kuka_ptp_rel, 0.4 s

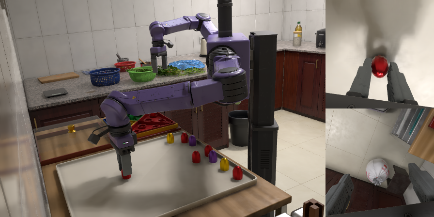R joints 149 61 46 124 85 103 -140, 400 -245 200, 0 0 -100, 36 93 0, 94. L joints 96 99 77 97 -61 -100 -115, 385 575 38, -1 0 -100, 57 -82 0, 29. Torso joints 730. Base. Camera 94 1388 502, 18 -93 -31, -98 -16 -8

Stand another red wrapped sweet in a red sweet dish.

R: PTP_REL {A1 0.03, A2 0.07, A3 -0.05, A4 0.01, A5 -0.04, A6 0.01, A7 -0.06}
L: PTP_REL {A1 1.00, A2 0.57, A3 2.45, A4 4.56, A5 2.18, A6 -4.86, A7 6.18}
L: GRIP(25.0)
